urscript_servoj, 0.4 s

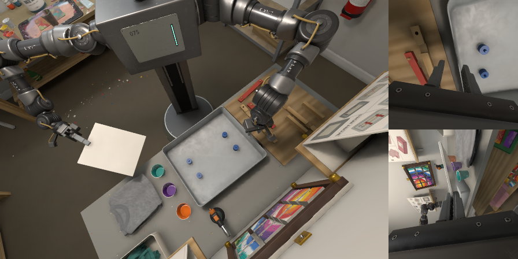R joints 49 101 -99 114 18 33 -33, 384 -450 199, 63 71 -31, -14 -29 -95, 3. L joints 96 43 -113 103 -70 0 -32, 506 322 115, 0 0 -100, -3 -100 0, 36. Torso joints 775. Base. Camera 757 89 915, -39 -4 -92, 22 97 -14
servoj([0.8637, 1.7552, -1.7348, 1.9869, 0.3118, 0.5817, -0.5697]) # right
rq_move(248) # right
servoj([1.6737, 0.7431, -1.9726, 1.7974, -1.2291, -0.0019, -0.5645]) # left
rq_move(171) # left
set_torso([0.775])
set_base([0.000, 0.000, 0.0000])

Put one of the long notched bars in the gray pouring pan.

servoj([0.8639, 1.7548, -1.7368, 1.9864, 0.3168, 0.5836, -0.5674]) # right
rq_move(255) # right
servoj([1.6603, 0.9929, -1.9892, 1.8240, -1.2289, -0.0339, -0.6025]) # left
